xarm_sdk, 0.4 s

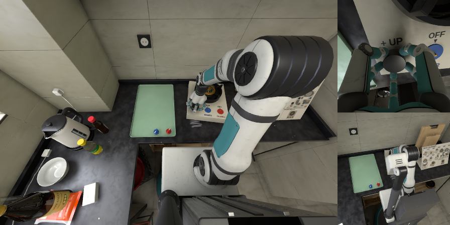R 472 -8 95, 0 0 -100, -94 -34 0, 49, tips 0 -31 146, 31 -10 147, 19 28 146, -20 26 146, -30 -10 146. Base. Camera 10 186 759, 53 0 -85, -1 -100 0
arm.set_servo_cartesian([472.2, -8.2, 95.1, 179.8, -0.1, -70.3])
arm.set_gripper_position(264)
arm.move_thumb(0.0, -31.4, 146.0)
arm.move_index(31.2, -9.6, 146.6)
arm.move_middle(19.3, 27.6, 146.3)
arm.move_ring(-19.6, 26.0, 146.4)
arm.move_little(-29.6, -9.9, 145.9)
base.move(0.0, 0.0, 0.0)

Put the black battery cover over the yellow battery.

arm.set_servo_cartesian([471.0, -8.7, 94.5, 180.0, 0.2, -24.0])
arm.set_gripper_position(333)
arm.move_thumb(0.0, -38.4, 146.0)
arm.move_index(37.2, -11.6, 146.6)
arm.move_middle(23.0, 31.2, 146.4)
arm.move_ring(-23.6, 32.0, 146.3)
arm.move_little(-36.6, -11.9, 145.9)
